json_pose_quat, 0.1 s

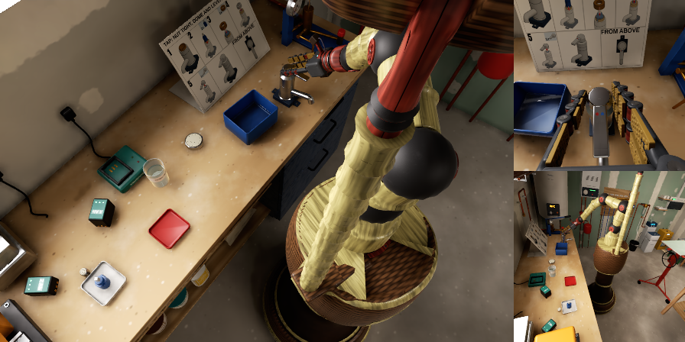R 627 -170 1072, 72 30 -63, 38 -93 -1, 42. Base. Camera -136 375 2048, 42 -22 -88, -50 -87 -2
{"arm": {"position": [0.627, -0.170, 1.072], "rotation": [0.086, -0.886, -0.172, -0.421], "gripper": 0.042}, "base": [0.000, 0.000, 0.000]}

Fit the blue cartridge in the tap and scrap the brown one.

{"arm": {"rotation": [0.087, -0.887, -0.172, -0.420], "gripper": 0.032}}
